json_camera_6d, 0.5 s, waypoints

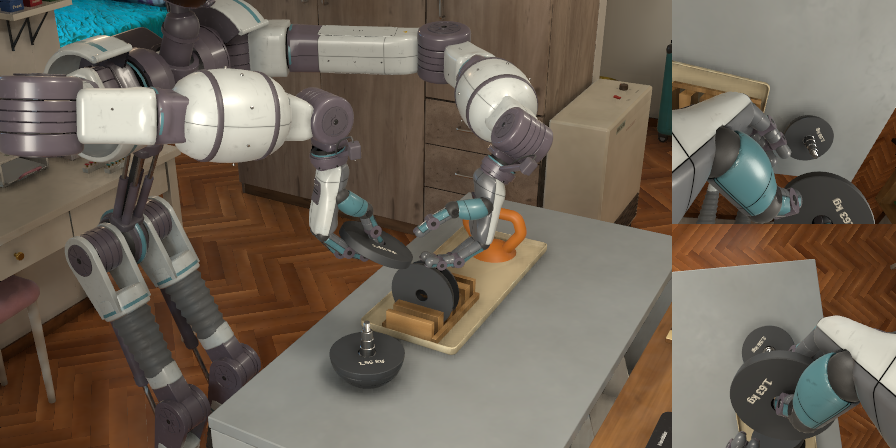R 63 34 1597, 71 52 48, -65 74 15, 0, tips 21 51 150, 33 71 154, 8 70 154. L 166 37 1633, -91 39 -10, -30 -81 -50, 42, tips 21 -27 153, 30 -89 154, 6 -89 155. Base. Camera 1004, -3 -89 -45
{"right": {"position": [0.063, 0.034, 1.597], "rotation": [0.274, 0.420, -0.865, -0.651, 0.743, 0.154], "gripper": 0.000, "thumb": [0.021, 0.051, 0.150], "index": [0.033, 0.071, 0.154], "middle": [0.008, 0.070, 0.154]}, "left": {"position": [0.166, 0.037, 1.633], "rotation": [0.279, 0.427, -0.860, -0.296, -0.814, -0.500], "gripper": 0.042, "thumb": [0.021, -0.027, 0.153], "index": [0.030, -0.089, 0.154], "middle": [0.006, -0.089, 0.155]}, "base": [0.000, 0.000, 0.000]}

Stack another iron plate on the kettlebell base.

{"right": {"position": [0.051, 0.112, 1.605], "rotation": [0.184, 0.435, -0.881, -0.432, 0.842, 0.325], "gripper": 0.000, "thumb": [0.025, 0.074, 0.140], "index": [0.031, 0.056, 0.148], "middle": [0.007, 0.056, 0.147]}, "left": {"position": [0.158, 0.123, 1.634], "rotation": [0.190, 0.440, -0.878, -0.329, -0.814, -0.479], "gripper": 0.042, "thumb": [0.021, -0.027, 0.153], "index": [0.030, -0.088, 0.155], "middle": [0.006, -0.089, 0.154]}, "base": [0.000, 0.000, 0.000]}
